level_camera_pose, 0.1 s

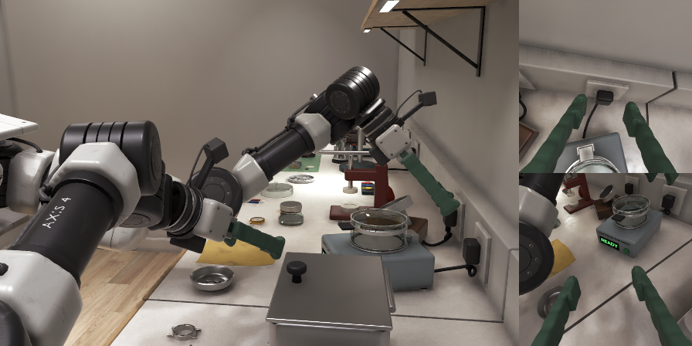R -17 281 744, 54 51 67, 78 0 -62, 75. L 320 258 866, 63 75 -19, -21 -7 -97, 54. Camera 410, 0 23 97, 100 2 0
R496570436554551567578500438075 L580565467563575481479493403054

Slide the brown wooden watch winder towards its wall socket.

R496570436553552567578500438075
